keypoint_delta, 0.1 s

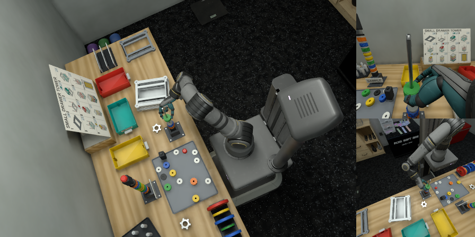R -264 1301 544, -1 71 -71, -100 0 1, 20, tips 13 17 105, 12 61 105, 6 38 53. Base. Camera 2268, -15 92 37, 99 16 0

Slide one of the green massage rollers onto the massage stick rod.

R500538499484501501515501501t501512498i502489498m500500500 B500500500
